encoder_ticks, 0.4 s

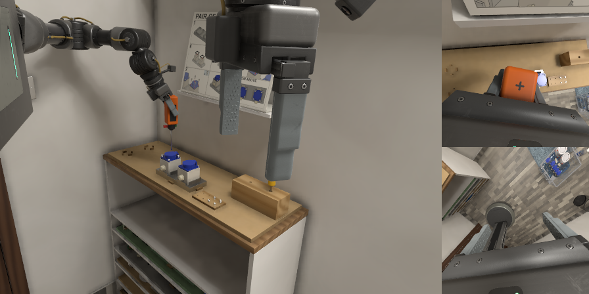R joints -28 136 36 114 -71 35 145, 442 -395 467, 0 0 -100, 0 -100 0, 110. L joints 81 74 -83 112 -67 -24 131, 528 494 270, 50 8 -86, 15 -99 0, 42. Torso joints 917. Base. Camera 316 -661 570, 32 88 -35, 95 -32 5
1735,3591,2461,3346,1237,2449,3700,110,2970,2894,1105,3328,1282,1773,3542,42,917,0,0,2048

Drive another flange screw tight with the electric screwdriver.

1735,3590,2461,3347,1238,2449,3701,110,2962,2948,1117,3409,1304,1812,3463,32,917,0,0,2048
